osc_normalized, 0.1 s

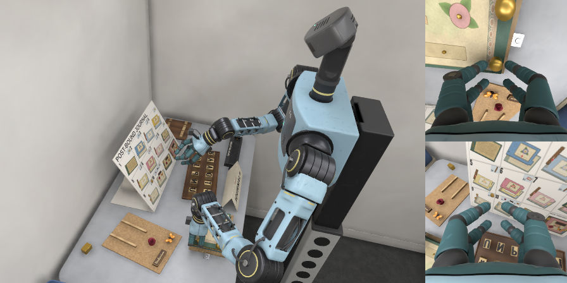R 483 -82 197, 71 27 -65, 36 -93 0, 16, tips 19 -16 131, 19 16 131, -19 16 131, -19 -16 131. L 349 180 50, 7 1 -100, -13 99 0, 27, tips 18 22 131, 19 -22 131, -19 -21 131, -19 21 131. Base. Camera 254 830 1083, 9 -76 -64, -98 -19 9

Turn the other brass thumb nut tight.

[0.000, 0.000, 0.000, 0.000, 0.000, 0.000, 0.71, 0.000, 0.000, 0.000, 0.000, 0.000, 0.000, 0.000, 0.000, 0.000, 0.000, 0.000, 0.000, -0.014, 0.019, 0.002, -0.002, 0.001, 0.342, 0.51, 0.000, 0.000, 0.000, 0.000, 0.000, 0.000, 0.000, 0.000, 0.000, 0.000, 0.000, 0.000, 0.000, 0.000, 0.000]
